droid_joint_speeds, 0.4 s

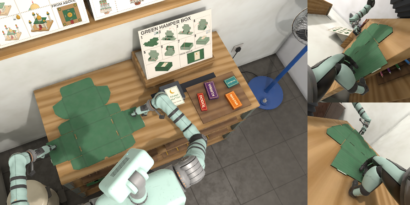R joints 30 36 -14 90 104 -87 -32, 500 -185 1, 4 17 -98, 24 95 18, 19, tips 14 17 90, 14 62 92, 5 36 62. L joints 24 57 -16 83 129 -77 -53, 486 319 3, 8 -23 -97, -30 92 -25, 19, tips 13 -17 90, 14 -61 91, 5 -36 62. Torso joints 200. Base. Camera -46 60 1604, 34 -21 -92, -40 -91 6

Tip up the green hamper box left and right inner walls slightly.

[0.01, -0.02, -0.01, -0.04, -0.01, 0.01, -0.03, 0.75, 0.001, -0.001, 0.005, 0.000, 0.000, 0.000, 0.000, 0.000, 0.000, 0.01, -0.02, -0.01, -0.03, -0.01, 0.00, -0.02, 0.76, 0.000, 0.000, 0.000, 0.000, 0.000, 0.000, 0.000, 0.000, 0.000, 0.000, 0.000, 0.000, 0.000]
